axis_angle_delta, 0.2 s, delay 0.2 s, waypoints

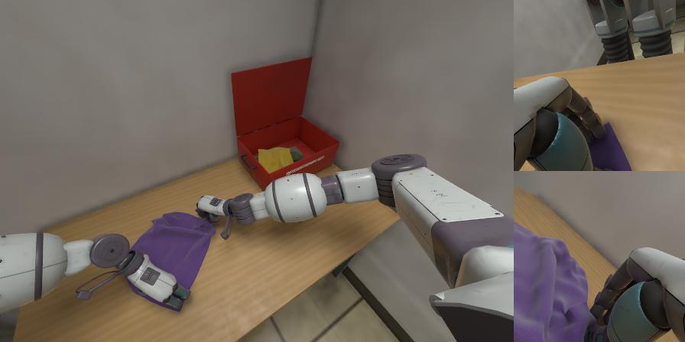R 599 91 826, 24 24 -94, 64 69 34, 11, tips 21 43 153, 29 74 155, 6 75 155. L 331 220 821, 0 -1 -100, 49 87 -1, 45, tips 22 -25 153, 30 -90 154, 6 -90 155. Base. Head -12 45. Camera 114 -17 1545, 69 -15 -71, -21 -98 0

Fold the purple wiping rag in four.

right position: 0.0 0.0 -0.1; rotation: -0.46 0.88 -0.09 0.6; gripper: 1.4; thumb: 0.0 -0.3 0.1; index: 0.0 0.0 0.0; middle: 0.0 0.1 -0.1
left position: 0.0 0.0 -0.3; rotation: -0.49 -0.37 0.79 0.6; gripper: 3.6; thumb: 0.0 -0.5 0.0; index: 0.0 0.4 0.0; middle: 0.0 0.5 0.0
base: 0.0 0.0 0.0
